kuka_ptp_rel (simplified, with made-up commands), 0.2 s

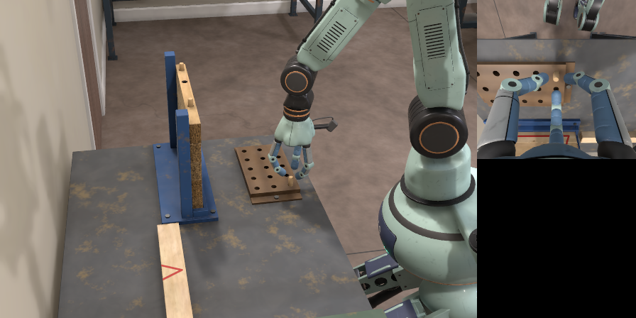R joints 12 -2 140 5 31 -85, 266 -58 64, 0 0 -100, 35 94 0, 29, tips 0 -23 147, 19 11 146, -19 11 146. Torso joints 142. Base. Camera 422 1109 876, -2 -83 -56, -100 2 1

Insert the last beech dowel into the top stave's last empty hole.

PTP_REL {A1 -0.34, A2 2.39, A3 0.62, A4 0.34, A5 -3.02, A6 -0.09}
GRIP(16.4)
SET_thumb({thumb_x 0.0, thumb_y 4.1, thumb_z -0.3})
SET_index({index_x -3.9, index_y -2.2, index_z -0.9})
SET_middle({middle_x 4.5, middle_y -2.2, middle_z -1.1})
